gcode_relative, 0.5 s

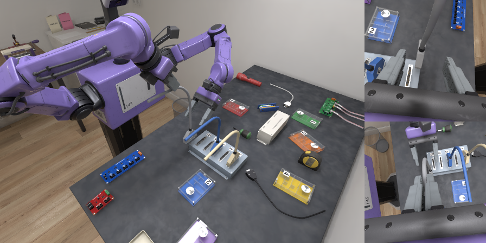R 407 -61 365, 4 57 -82, 100 -6 1, 8. L 415 50 157, -4 -73 -69, -100 6 0, 67. Base. Camera 768 -433 681, -49 56 -67, 76 65 -1

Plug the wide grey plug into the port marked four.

T1 G91 G1 X0.0 Y0.0 Z0.0 A0.0 B0.0 C0.0 S0.3
T2 G91 G1 X-0.8 Y-28.2 Z-25.8 A-0.4 B0.1 C0.1 S60.0
